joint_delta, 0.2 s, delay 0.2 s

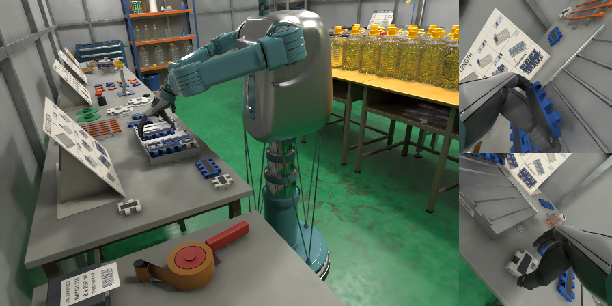R joints 54 76 -68 102 75 -37 3, 476 -376 898, -1 0 -100, 91 41 0, 72, tips 16 3 124, 21 90 126, 4 90 125. L joints 83 -2 -98 82 41 -93 101, 501 -37 923, 0 10 -100, -97 -25 -2, 96, tips 16 21 118, 21 -110 121, 4 -108 125. Torso joints 339. Base. Camera 390 1154 1365, -13 -89 -43, -98 18 -8

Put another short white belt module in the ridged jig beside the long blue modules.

R473480489471483539489499t500500500i500499500m500499500 L496498491496491507495500t499497501i500506502m500507501 B500500500
